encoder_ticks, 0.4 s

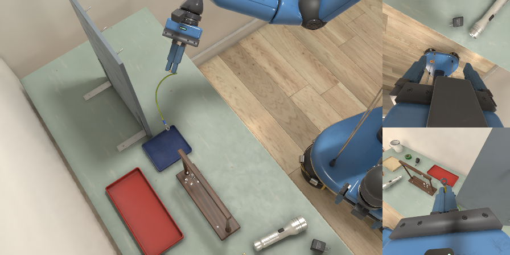R joints 56 28 86 52 -87 107, 548 -595 331, 81 19 -55, 36 -91 21, 5. L joints -26 25 82 0 -107 26, 532 -4 182, 0 0 -100, 0 -100 0, 94. Torso joints 797. Base. Camera 969 -59 1338, -28 -34 -90, -63 77 -9
2683,2370,3021,2634,1057,3262,5,1753,2334,2978,2048,832,2343,94,797,0,0,2048

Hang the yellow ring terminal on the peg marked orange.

2709,2383,3010,2641,1179,3523,0,1753,2334,2978,2048,832,2343,94,797,0,0,2048
